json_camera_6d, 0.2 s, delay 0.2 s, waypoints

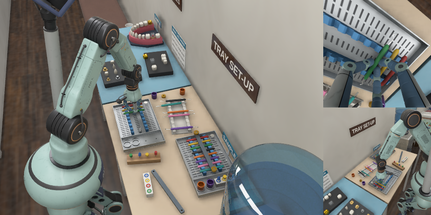R -145 13 1682, -2 74 67, -28 -65 71, 12, tips 0 -17 147, 11 6 146, -11 6 146. Base. Camera 1168, -2 -74 -67
{"arm": {"position": [-0.145, 0.013, 1.682], "rotation": [-0.959, 0.178, -0.222, -0.284, -0.647, 0.707], "gripper": 0.012, "thumb": [0.000, -0.017, 0.147], "index": [0.011, 0.006, 0.146], "middle": [-0.011, 0.006, 0.146]}, "base": [0.000, 0.000, 0.000]}

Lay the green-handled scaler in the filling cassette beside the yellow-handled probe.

{"arm": {"position": [-0.145, 0.013, 1.680], "rotation": [-0.958, 0.181, -0.221, -0.286, -0.644, 0.710], "gripper": 0.035, "thumb": [0.000, -0.035, 0.145], "index": [0.017, 0.009, 0.146], "middle": [-0.022, 0.012, 0.144]}, "base": [0.000, 0.000, 0.000]}
